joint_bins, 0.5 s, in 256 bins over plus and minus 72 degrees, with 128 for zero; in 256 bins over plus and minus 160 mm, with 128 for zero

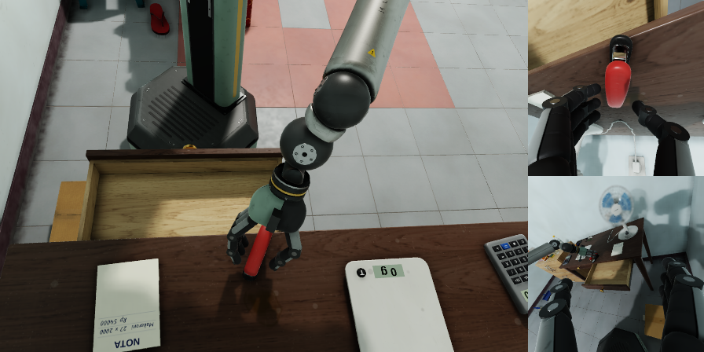R joints 120 57 -131 125 -2 10 -154, 518 -32 1135, 28 87 -40, 81 -44 -39, 126, tips 0 -75 145, 23 74 147, 0 74 147, -23 74 147. L joints -28 69 19 85 -46 -15 -4, 462 669 817, 48 13 -87, -33 94 -4, 46, tips 0 33 145, 23 -30 147, 0 -30 147, -23 -30 147. Torso joints 751. Camera 648 745 1449, -43 -23 -87, -64 76 11

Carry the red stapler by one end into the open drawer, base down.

128 128 128 128 128 128 128 255 128 128 128 128 128 128 128 128 128 128 128 128 147 127 107 117 133 129 123 56 128 122 128 128 135 128 128 134 128 128 135 128 128
